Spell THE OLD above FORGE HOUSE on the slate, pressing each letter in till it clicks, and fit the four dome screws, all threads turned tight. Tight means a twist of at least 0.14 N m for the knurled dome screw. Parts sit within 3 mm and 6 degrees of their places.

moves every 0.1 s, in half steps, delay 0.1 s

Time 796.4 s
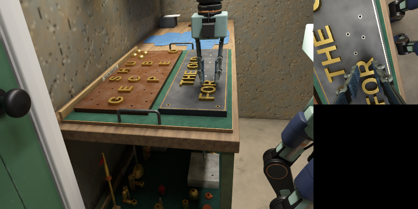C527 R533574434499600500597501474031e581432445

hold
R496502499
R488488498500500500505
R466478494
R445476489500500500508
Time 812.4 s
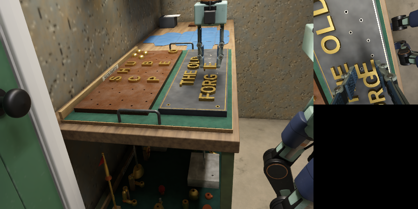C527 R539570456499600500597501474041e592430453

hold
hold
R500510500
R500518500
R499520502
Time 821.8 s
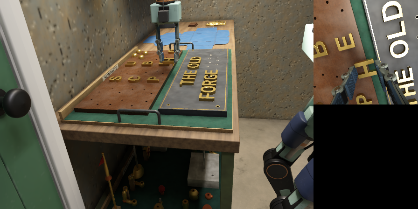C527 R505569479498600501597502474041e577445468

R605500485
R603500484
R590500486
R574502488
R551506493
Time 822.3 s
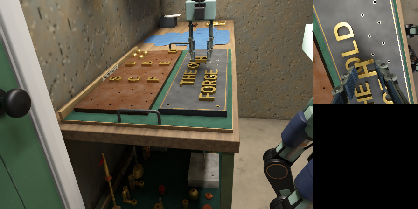C527 R535569474498600501597502474041e593433462

R531508496
R515508499
R504504499
hold
hold
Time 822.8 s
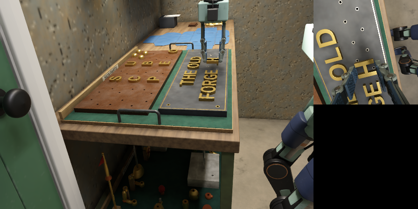C527 R543570473499600500597501474041e596431460

R500500500
hold
R500502500
R500508500
R500516500
R500520500
R498518499
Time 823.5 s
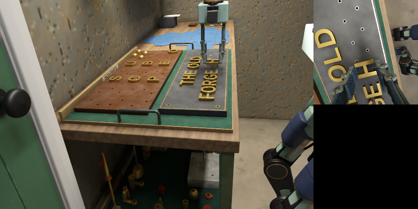C527 R543572473499600501597501474041e595432461

R500514500
R500512500
hold
hold
R500504500500500500511
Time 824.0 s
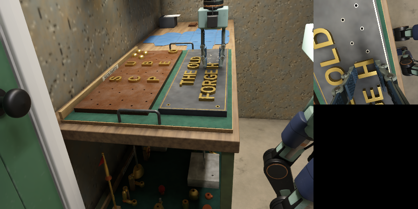C527 R543576473499600501597501474041e593434463

hold
hold
hold
R500496500
R500482500
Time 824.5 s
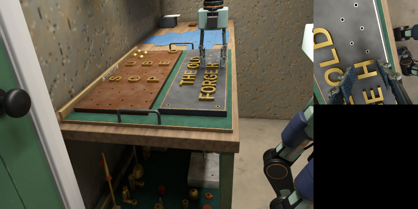C527 R543576473499600501597501474052e593434463

R500470500
R500478500
hold
R500500500
R500500500500502500478
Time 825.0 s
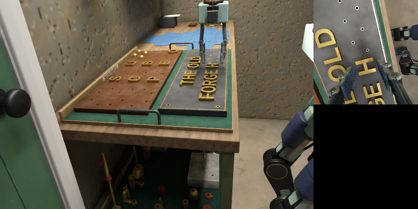C527 R543572473499600501597501474052e595432461

hold
hold
hold
R500502500
R500512500
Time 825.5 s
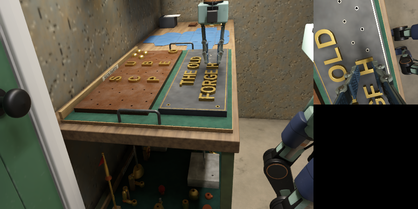C527 R543572473499600501596501474030e595432461

R500524500
R500528500
R500528500
R500524500
R500518500
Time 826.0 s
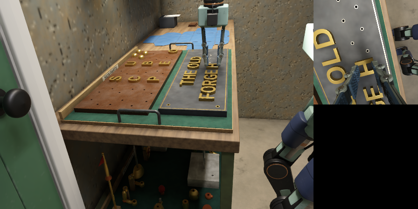C527 R543574473499600501596501474031e593433462

hold
hold
R499502502
R495488509500500500505
R485478531
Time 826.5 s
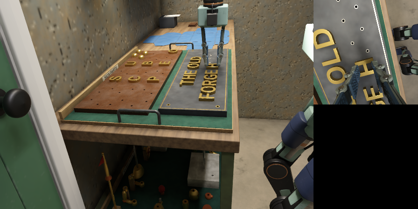C527 R543574473500600500596500473030e594433462

R475476553499498502510
R464486570
R458496583500500500505
R456500588
R455502590502500501505
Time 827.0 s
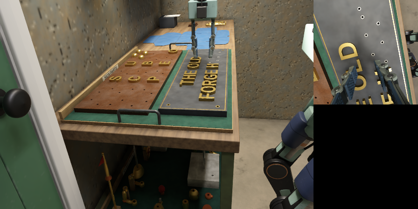C527 R537570485499600500597501474042e594437469

R458502589
R456500586502500501505e485548548
R454500588e481552546
R455502590
R456502586
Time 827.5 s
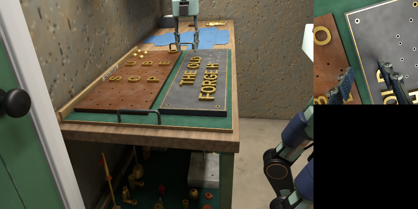C527 R524570512500600500597500474056e589450482

R457502584
R462502578
R469502563
R478504543
R486508527
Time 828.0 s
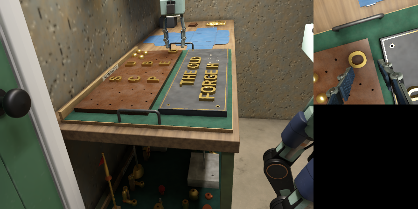C527 R513570534500600500597500474056e581466490

R493508513
R497504503
hold
hold
R500514500
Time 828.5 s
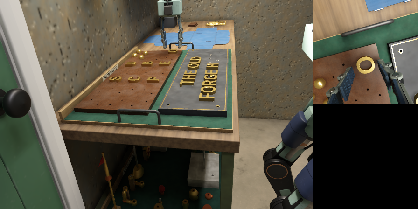C527 R511572537499600500597501474056e579469491

R499526502500502500500
R499528502
R499518502
hold
R501502498
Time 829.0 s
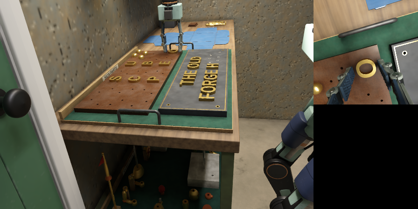C527 R511576538500600501596501473056e578472492

R501500498500500500496
R500500500
hold
hold
R500500500500500500477
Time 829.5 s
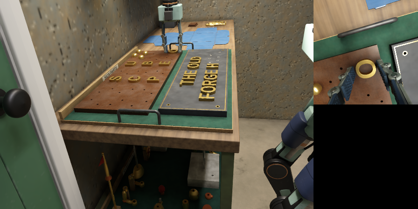C527 R511577537499600501596501473052e578472492

hold
hold
hold
hold
hold
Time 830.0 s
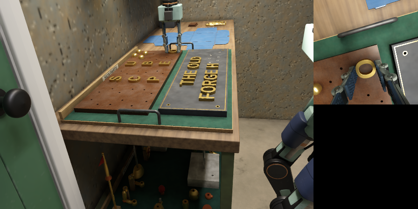C527 R511577537499600501596501473042e578472492

R500498500
R500492500
R501482498
R505468491
R514460479
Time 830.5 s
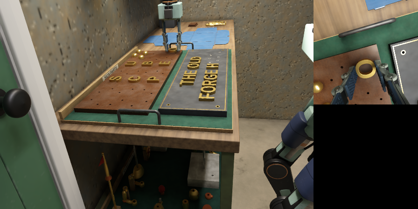C527 R511574537499600501596501473042e579471492

R528466457
R544482435
R553494423
R554498421
R552500419
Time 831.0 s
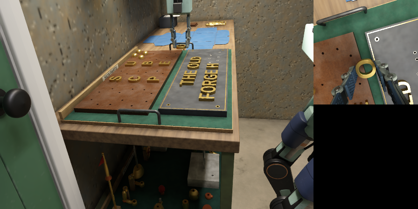C527 R521569522499600501596501473042e587455486

R552498419
R554498420
R554500420498498499500
R551500423
R551500423
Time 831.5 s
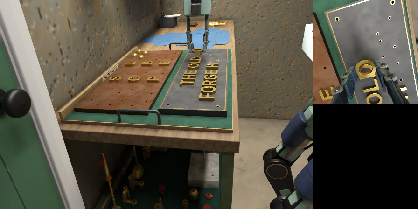C527 R534569502499600501596502474042e595441474

R545500433
R537502445
R526506463
R515508476
R507508487
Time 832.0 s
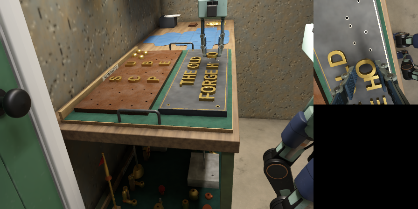C527 R546570485499600501597501474042e600433465

hold
hold
hold
R500510500
R500518500500498500500
R500520500
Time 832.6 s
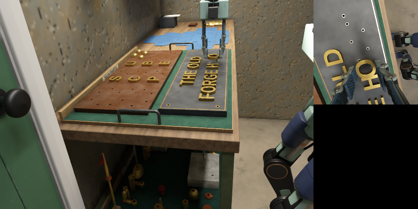C527 R546571484499600500597501474042e599433465

R500518500
R500516500
R500512500
R500506500
hold
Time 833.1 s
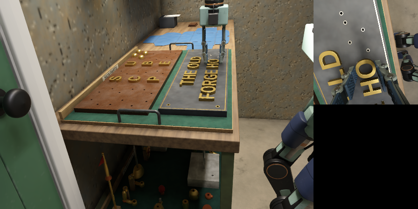C527 R546576484499600500597501475042e596435468

hold
R500504500500500500510
hold
hold
hold
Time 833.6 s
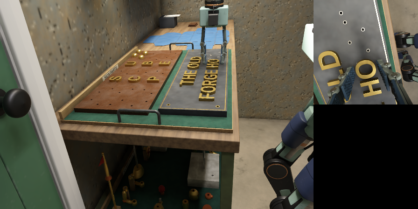C527 R546576484499600500597501475052e596436468

R500490500
R500474500500502500500
R500472500500502500478
hold
hold
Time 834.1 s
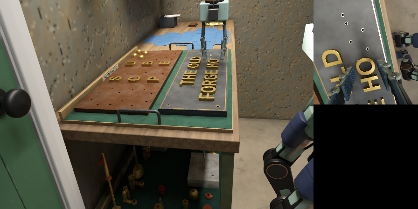C527 R546572484499600501597501474048e598434465

R500500500
hold
hold
R500508500e502506511
R500520500e496512518
